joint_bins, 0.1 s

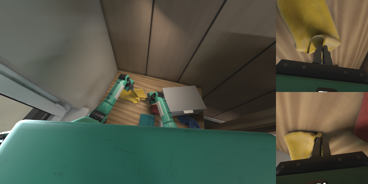R joints 11 -4 -10 68 23 -62 71, 574 -64 829, 25 42 -87, -88 -28 -38, 4. L joints 26 3 -22 67 25 -78 72, 640 90 913, 12 -27 -96, 80 -55 25, 4. Torso joints 926. Base. Head 3 58. Camera 125 4 1702, 53 3 -85, 5 -100 0

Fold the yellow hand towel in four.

127 130 123 134 126 126 122 15 126 130 130 134 130 126 129 13 128 128 128 128 128 128
